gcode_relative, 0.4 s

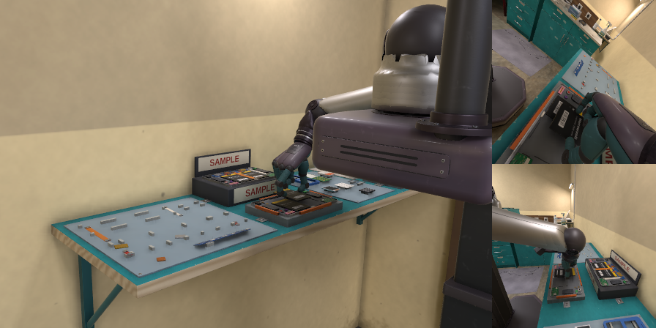R 451 -174 37, 0 1 -100, 0 100 1, 32, tips 16 15 108, 16 79 109, 6 45 62, -10 42 56, -22 42 51. Base. Camera -255 677 355, 70 -68 -21, -69 -72 3

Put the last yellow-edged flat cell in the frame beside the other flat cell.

G91 G1 X-9.2 Y-21.3 Z-6.0 A0.0 B0.0 C0.0 S16.3
